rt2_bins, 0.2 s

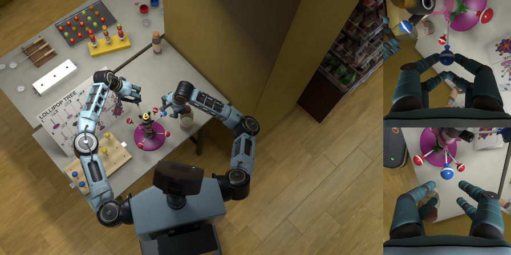R 519 -81 234, 17 22 -96, 90 36 24, 40, tips 18 -28 131, 19 28 131, -19 27 131, -19 -28 131. L 611 62 229, -7 -50 -86, 30 81 -50, 20, tips 19 18 130, 19 -19 131, -19 -5 126, -19 5 126. Base. Camera -233 55 1897, 36 -11 -93, -24 -97 3

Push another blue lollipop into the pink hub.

0 128 128 128 128 128 128 163 128 128 128 128 128 128 128 128 128 128 128 128 125 127 124 127 128 128 243 128 129 129 128 128 127 128 128 128 128 128 128 128 128 128
